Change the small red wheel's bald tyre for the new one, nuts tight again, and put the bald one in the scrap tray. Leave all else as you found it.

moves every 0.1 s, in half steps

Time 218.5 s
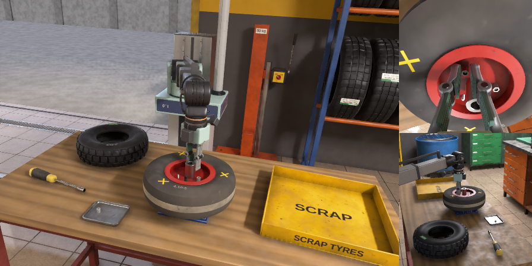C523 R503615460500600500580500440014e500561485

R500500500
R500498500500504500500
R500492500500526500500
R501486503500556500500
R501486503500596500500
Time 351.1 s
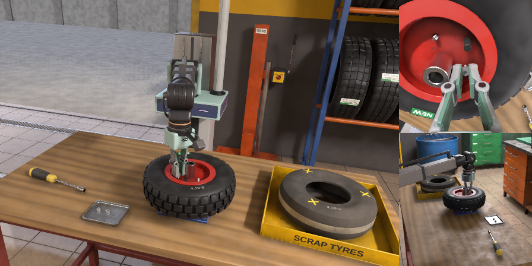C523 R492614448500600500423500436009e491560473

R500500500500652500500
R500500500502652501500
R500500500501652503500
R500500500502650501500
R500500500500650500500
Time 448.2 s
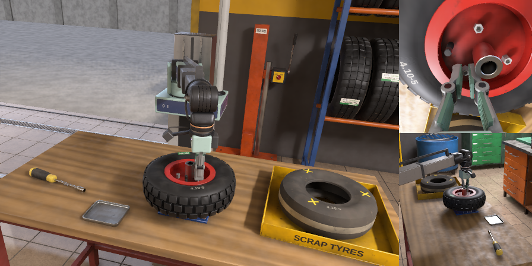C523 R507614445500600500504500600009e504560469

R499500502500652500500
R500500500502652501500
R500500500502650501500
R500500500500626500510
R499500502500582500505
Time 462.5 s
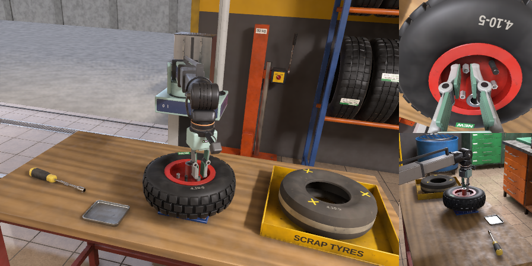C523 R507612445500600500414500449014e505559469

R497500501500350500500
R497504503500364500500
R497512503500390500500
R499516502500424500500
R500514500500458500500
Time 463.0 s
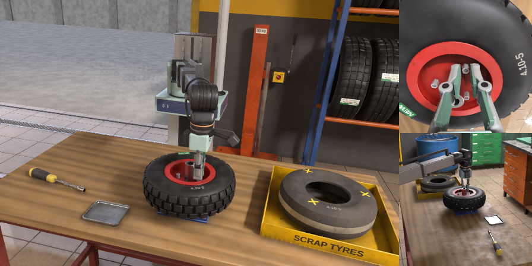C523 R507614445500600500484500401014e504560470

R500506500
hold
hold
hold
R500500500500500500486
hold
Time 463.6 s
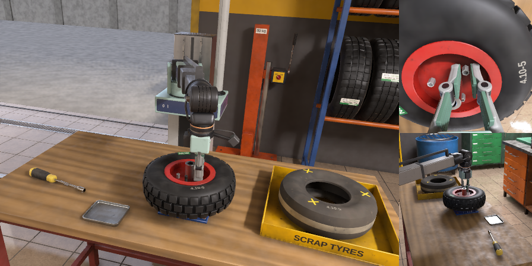C523 R507614445500600500492500400014e504560470

hold
hold
R500500500500508500500
R500500500500546500500
R500500500500592500500
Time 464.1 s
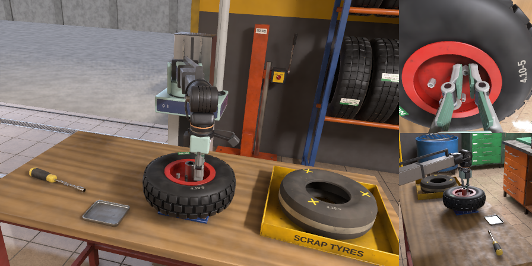C523 R507614445500600500486500401009e504560470

R500500500500628500500
R500500500500644500500
R500500500500648500500
R500500500500650500500
R500500500500650500500
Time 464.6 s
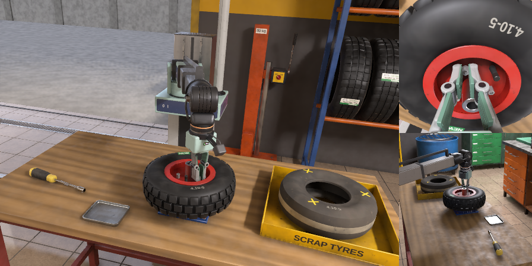C523 R507614445500600500412500453009e504560470

R500500500500650500500
R500500500500650500500
R500500500500652500500
R500500500498652499500
R500500500498652499500
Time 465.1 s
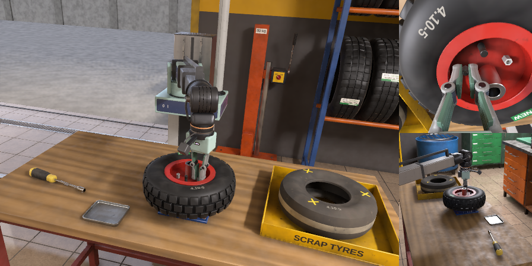C523 R507615445500600501415500553009e504560469

R500500500500652500500
R499500502497654501500
R499500502496652500500
R499500502497652501500
R499500502500650500500
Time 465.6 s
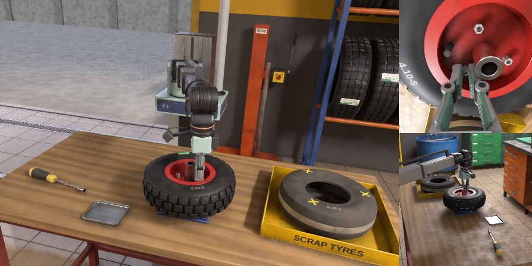C523 R507615445500600500504500600009e504561470

R499500502500650500500
R499500502500650500500
R499500502500644500510
R499500502500606500505
hold
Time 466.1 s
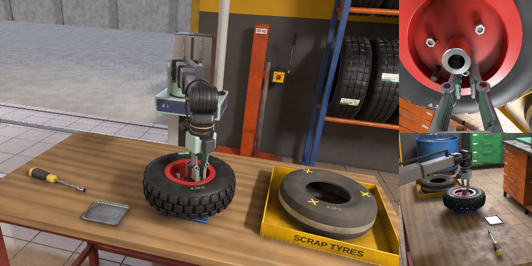C523 R507615445500600500586500552018e504561470

hold
hold
hold
R501498498500496500500
R501492498500474500500
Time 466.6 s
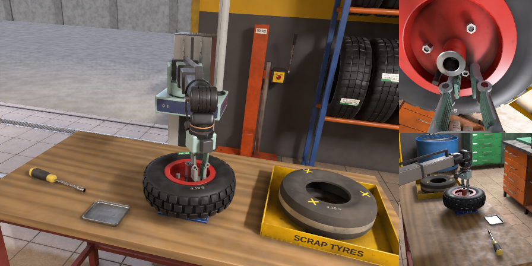C523 R507615445500600500590500543014e504561470

R501486498500444500500
R503486499500406500500
R503490499500378500500
R503496499500360500500
R501500498500352500500
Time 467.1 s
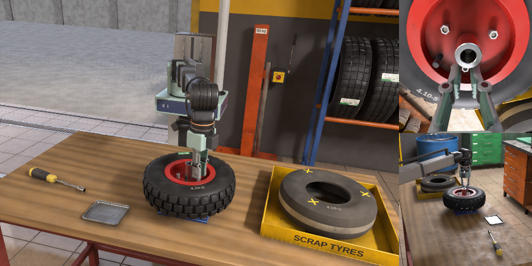C523 R507612445500600500548500587014e504559470

R501500498500350500500
R500500500500350500500
R500500500500350500500
R500500500500350500500
R498500499500348500500
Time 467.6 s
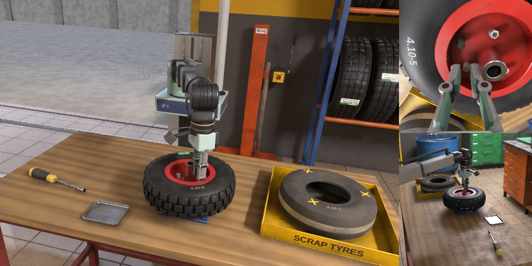C523 R507612445500600500449500586014e505559469

R500500500500348500500
R498500499500348500500
R500500500500350500500
R500500500500350500500
R500500500500350500500
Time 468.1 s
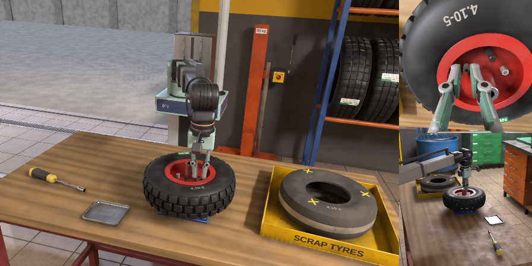C523 R507612445500600500400500509014e505559469

R500500500500348500500
R500500500500348500500
R499500502500348500500
R497502501500354500500
R497510501498376499500
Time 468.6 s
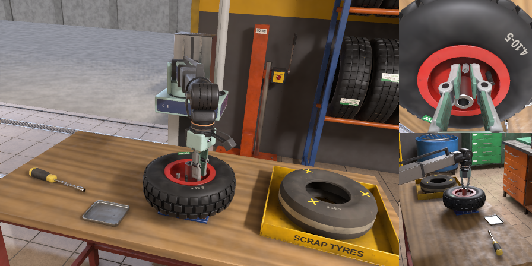C523 R507612445500600500451500413014e505559469

R497516501498406499500
R499514502500442500500
R499508502
hold
hold
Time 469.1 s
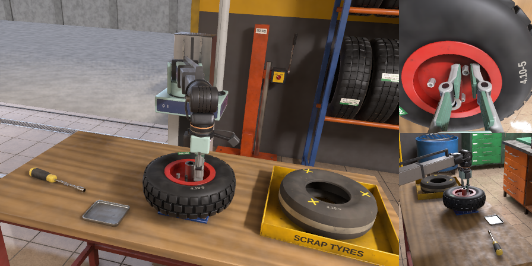C523 R507615445500600500492500400014e504561470

hold
hold
R500500500500500500486
hold
hold
hold
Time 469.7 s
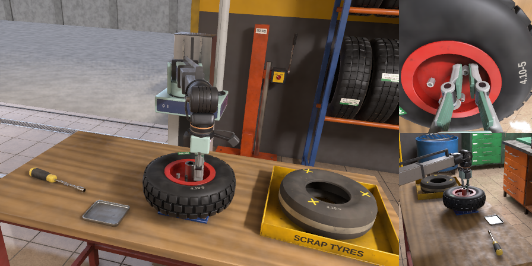C523 R507615445500600500492500400009e504561470

hold
hold
R500500500500526500500
R500500500500570500500
R500500500500612500500
R500500500500638500500
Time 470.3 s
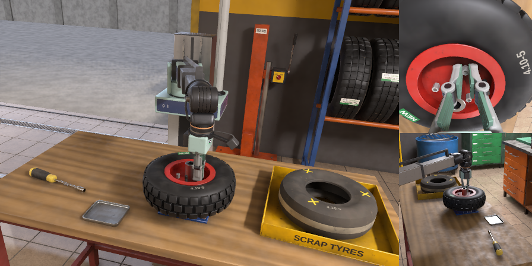C523 R507615445500600500472500404009e504561470

R500500500500646500500
R500500500500650500500
R500500500500650500500
R500500500500650500500
R500500500500650500500
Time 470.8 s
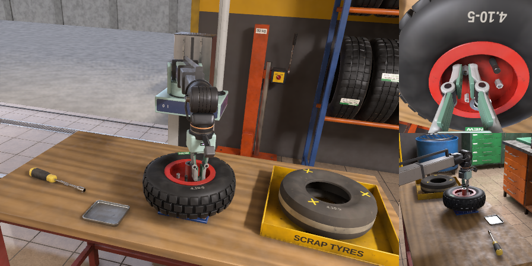C523 R507615445500600500402500483009e504561470

R500500500500652500500
R500500500500652500500
R500500500497652501500
R500500500500652500500
R499500502497654501500
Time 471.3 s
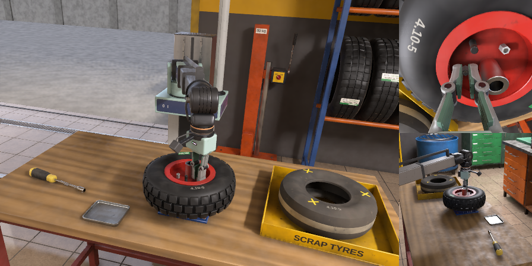C523 R507615445500600502435498576009e505561469

R499500502496654500500
R499500502497652501500
R499500502500650500500
R499500502500650500500
R499500502500650500500
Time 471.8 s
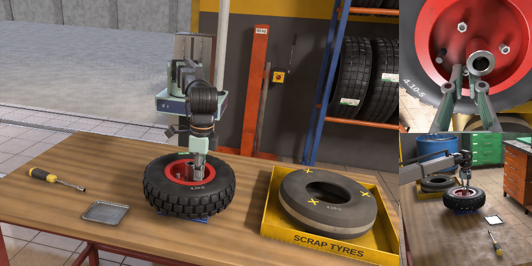C523 R507615445500600500534500594009e504561470

R499500502500652500500
R499500502500626500510
R499500502500582500505
hold
hold
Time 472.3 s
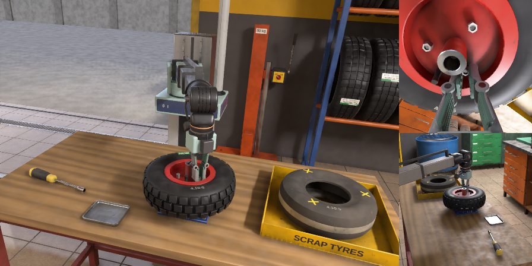C523 R507615445500600499590500544009e504561470

hold
hold
R501496498502486501500
R501488498502460501500
R501484496500424500500
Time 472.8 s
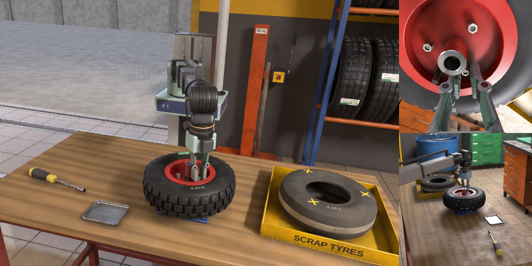C523 R507615445500600500589500546014e504560470

R503488497500390500500
R503494499500368500500
R503498499500356500500
R500500500500352500500
R500500500500350500500
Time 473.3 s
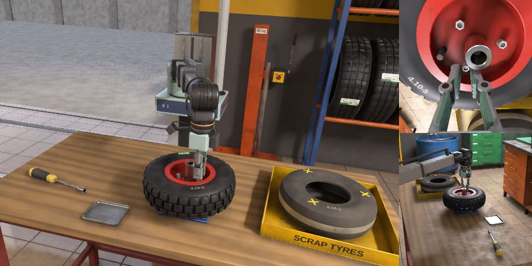C523 R507613445500600500520500598014e505559469

R500500500500348500500
R500500500500348500500
R498500499500348500500
R498500499500350500500
R500500500500350500500
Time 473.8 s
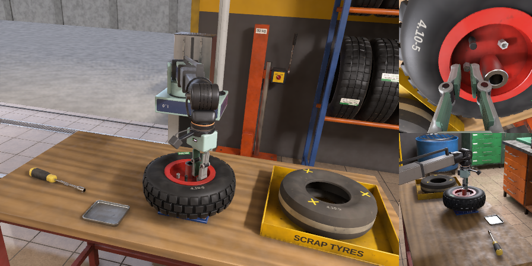C523 R508613445500600500425500566014e505559469

R498502499500350500500
R500500500500348500500
R500500500500348500500
R500500500500348500500
R500500500500350500500
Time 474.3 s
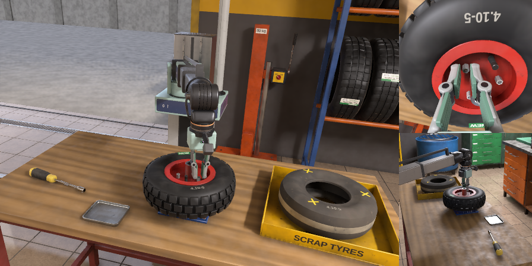C523 R507613445500600500402500478014e505559469

R500500500500350500500
R497500501500350500500
R497504503500364500500
R497512503500388500500
R499516502500424500500
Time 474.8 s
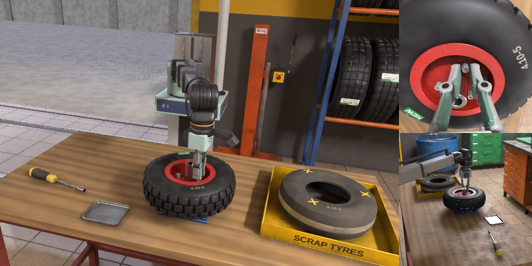C523 R507613445500600500474500404014e504559470

R500512500500458500500
R500506500
hold
hold
hold
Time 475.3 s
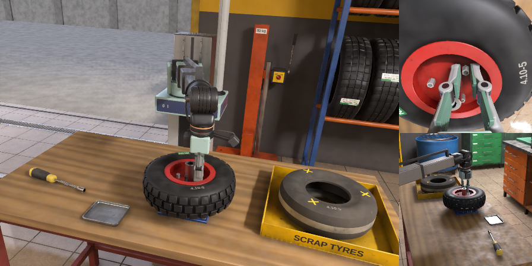C523 R507615445500600500492500400014e504561470

R500500500500500500486
hold
hold
hold
R500500500500508500500
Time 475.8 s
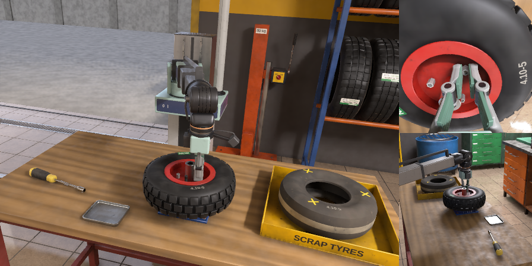C523 R507615445500600500492500400009e504561470

R500500500500546500500
R500500500500592500500
R500500500500628500500
R500500500500644500500
R500500500500648500500
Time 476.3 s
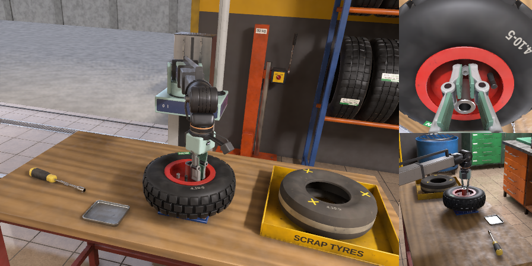C523 R507615445500600500430500429009e504561470

R500500500500650500500
R500500500500650500500
R500500500500650500500
R500500500500650500500
R500500500500652500500
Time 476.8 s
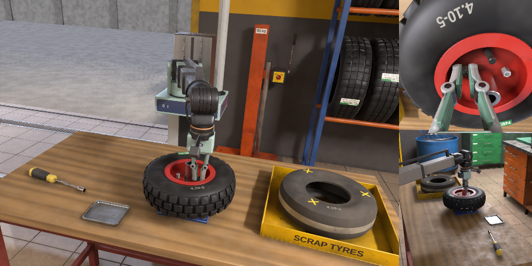C523 R507615445500600501403500524009e504561469

R500500500497652501500
R500500500497652501500
R500500500498652499500
R499500502496654500500
R499500502496652500500
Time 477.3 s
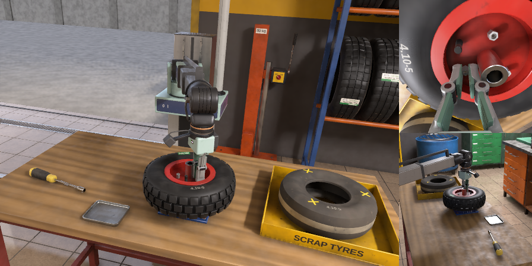C523 R507615445500600500473500596009e504561469

R499500502500652500500
R499500502500652500500
R499500502500652500500
R499500502500650500500
R499500502500644500510
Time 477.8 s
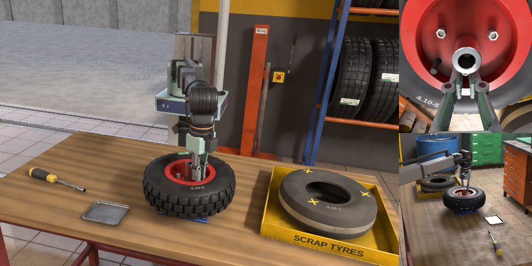C523 R507615445500600500570500572009e504561470

R499500502500604500505
R499500502500560500500
hold
hold
hold
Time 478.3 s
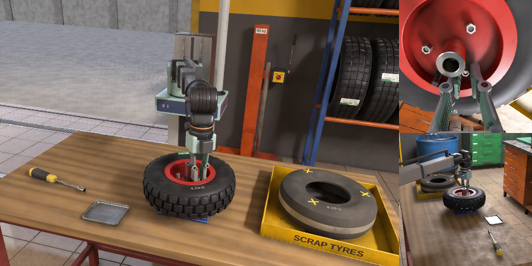C523 R507615445500600500590500543014e504561470

R501498498500496500500
R501492498500472500500
R501484498500444500500
R503486499500410500500
R503490499500384500500
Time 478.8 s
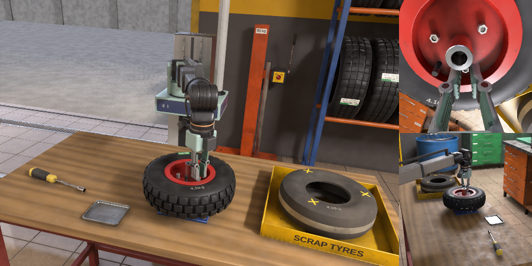C523 R507613445500600500577500563014e504559470

R503498499500368500500
R501500498500362500500
R500500500500362500500
R500500500500360500500
R500500500500360500500
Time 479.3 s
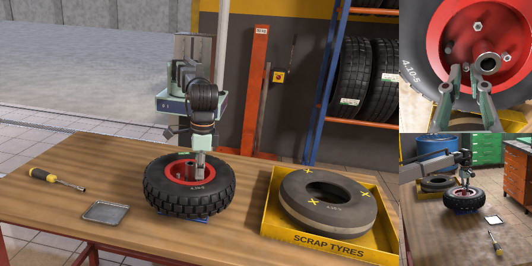C523 R507613445500600500495500600014e504559469

R500500500500360500500
R498500499499360502500
R498500499500360500500
R498500499500360500500
R498500499500360500500
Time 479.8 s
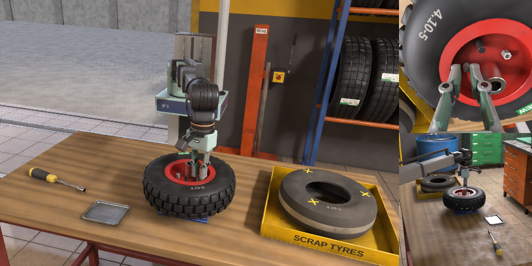C523 R507613445500600500410500544014e505559469

R497500501500360500500
R499502502500364500500
R497510503500384500500
R497518501500410500500
R499518502500444500500
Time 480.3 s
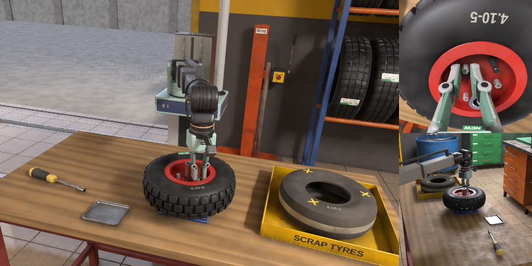C523 R507614445500600500406500465014e504560470

hold
R500504500
hold
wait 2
R500500500500500500486
hold
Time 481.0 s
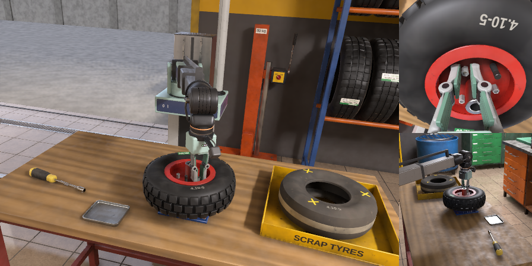C523 R507615445500600500410500457014e504561469

hold
hold
hold
hold
R500500500500524500500
R500500500500568500500
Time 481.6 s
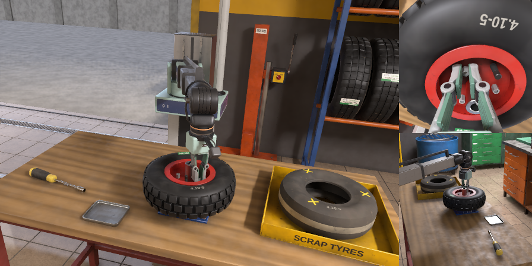C523 R507615445500600500409500459010e504561469

R500500500500608500500
R500500500500632500500
R500500500500642500500
R499500502500646500500
R499500502499646502500
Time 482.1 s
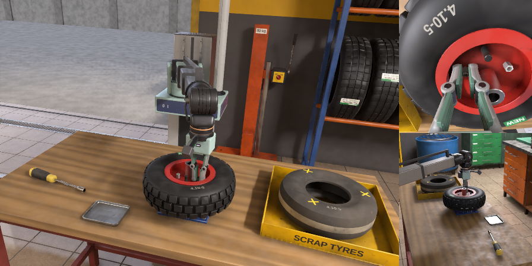C523 R507616445500600501405500532009e504561469

R499500502500646500500
R501500503497650503500
R501500503496650500500
R501500503496648500500
R501500503498646499500
